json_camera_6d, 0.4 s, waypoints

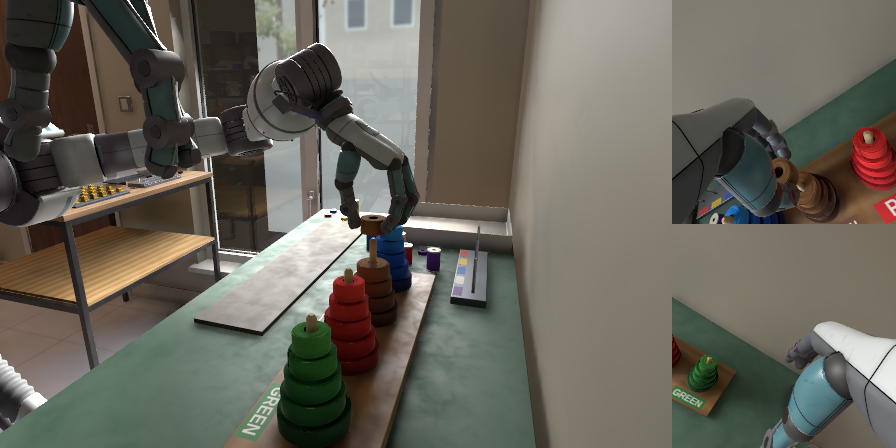R -174 -59 311, 1 96 29, 94 9 -32, 119, tips 21 -14 152, 30 130 154, 6 130 155. L 60 -7 705, 1 96 29, -94 -9 34, 36, tips 21 -28 153, 30 -83 154, 6 -86 154. Base. Camera 1246, -1 -96 -29
{"right": {"position": [-0.174, -0.059, 0.311], "rotation": [0.335, -0.279, 0.900, 0.942, 0.087, -0.324], "gripper": 0.119, "thumb": [0.021, -0.014, 0.152], "index": [0.030, 0.130, 0.154], "middle": [0.006, 0.130, 0.155]}, "left": {"position": [0.060, -0.007, 0.705], "rotation": [-0.349, 0.278, -0.895, -0.937, -0.090, 0.338], "gripper": 0.036, "thumb": [0.021, -0.028, 0.153], "index": [0.030, -0.083, 0.154], "middle": [0.006, -0.086, 0.154]}, "base": [0.000, 0.000, 0.000]}

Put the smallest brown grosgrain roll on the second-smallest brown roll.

{"right": {"position": [-0.174, -0.059, 0.311], "rotation": [0.335, -0.278, 0.900, 0.942, 0.087, -0.324], "gripper": 0.119, "thumb": [0.021, -0.014, 0.152], "index": [0.030, 0.130, 0.154], "middle": [0.006, 0.130, 0.155]}, "left": {"position": [0.060, 0.018, 0.713], "rotation": [-0.349, 0.278, -0.895, -0.937, -0.090, 0.338], "gripper": 0.022, "thumb": [0.022, -0.045, 0.150], "index": [0.030, -0.074, 0.152], "middle": [0.006, -0.079, 0.152]}, "base": [0.000, 0.000, 0.000]}
